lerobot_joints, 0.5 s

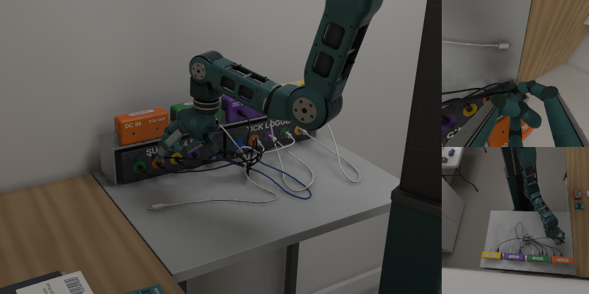R joints -5 7 96 2 -101 -34, 501 94 936, 53 42 -74, 58 46 68, 20, tips 0 29 105, 12 7 152, -11 6 151. Torso joints 826. Base. Camera -411 1004 1563, 57 -70 -43, -77 -63 0
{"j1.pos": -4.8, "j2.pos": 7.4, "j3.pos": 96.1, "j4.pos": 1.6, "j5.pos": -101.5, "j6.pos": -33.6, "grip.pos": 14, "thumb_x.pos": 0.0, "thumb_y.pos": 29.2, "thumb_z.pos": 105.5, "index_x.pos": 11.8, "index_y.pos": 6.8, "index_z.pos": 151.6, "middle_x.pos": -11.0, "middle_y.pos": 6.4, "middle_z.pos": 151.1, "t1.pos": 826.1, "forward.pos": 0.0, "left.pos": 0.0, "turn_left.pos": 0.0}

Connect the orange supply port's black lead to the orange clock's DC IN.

{"j1.pos": -10.7, "j2.pos": 11.6, "j3.pos": 93.6, "j4.pos": 0.5, "j5.pos": -103.9, "j6.pos": -18.4, "grip.pos": 4, "thumb_x.pos": 0.0, "thumb_y.pos": 29.2, "thumb_z.pos": 105.5, "index_x.pos": -6.5, "index_y.pos": -3.8, "index_z.pos": 139.7, "middle_x.pos": 5.9, "middle_y.pos": -3.3, "middle_z.pos": 140.7, "t1.pos": 826.1, "forward.pos": 0.1, "left.pos": 0.0, "turn_left.pos": 0.0}
